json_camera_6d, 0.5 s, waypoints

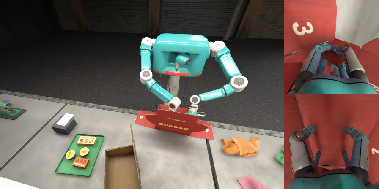R 229 229 1016, 2 78 62, 85 -34 40, 98, tips 0 -56 123, 49 0 125, 0 55 124, -55 0 124. L 360 249 957, -16 99 6, 54 13 -83, 1, tips 0 7 122, 7 0 123, 0 -8 123, -7 0 124. Base. Camera 1619, -1 -78 -62
{"right": {"position": [0.229, 0.229, 1.016], "rotation": [-0.525, -0.522, 0.672, 0.851, -0.338, 0.402], "gripper": 0.098, "thumb": [0.000, -0.056, 0.123], "index": [0.049, 0.000, 0.125], "middle": [0.000, 0.055, 0.124], "ring": [-0.055, 0.000, 0.124]}, "left": {"position": [0.360, 0.249, 0.957], "rotation": [0.830, 0.102, 0.549, 0.535, 0.133, -0.834], "gripper": 0.001, "thumb": [0.000, 0.007, 0.122], "index": [0.007, 0.000, 0.123], "middle": [0.000, -0.008, 0.123], "ring": [-0.007, 0.000, 0.124]}, "base": [0.000, 0.000, 0.000]}

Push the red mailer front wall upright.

{"right": {"position": [0.236, 0.118, 0.991], "rotation": [-0.510, -0.393, 0.765, 0.859, -0.192, 0.475], "gripper": 0.100, "thumb": [0.000, -0.057, 0.123], "index": [0.056, 0.000, 0.123], "middle": [0.000, 0.057, 0.124], "ring": [-0.057, 0.000, 0.124]}, "left": {"position": [0.362, 0.255, 0.962], "rotation": [0.834, 0.087, 0.545, 0.531, 0.141, -0.836], "gripper": 0.000, "thumb": [0.000, -0.009, 0.112], "index": [-0.017, 0.001, 0.105], "middle": [0.000, 0.014, 0.108], "ring": [0.021, 0.001, 0.102]}, "base": [0.000, 0.000, 0.000]}
